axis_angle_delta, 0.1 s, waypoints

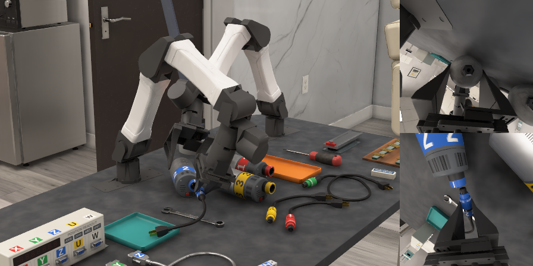R 333 -282 49, -27 -24 -93, 53 77 -35, 21. L 162 -196 34, 53 -60 -61, 52 79 -32, 65. Camera 1443 -1304 661, -70 65 -30, 68 74 -1

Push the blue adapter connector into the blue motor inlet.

right position: -0.3 0.0 0.1; rotation: -0.86 0.50 -0.07 0.7; gripper: 1.1
left position: -0.1 -0.1 0.0; rotation: -0.98 0.20 -0.07 0.7; gripper: 5.6
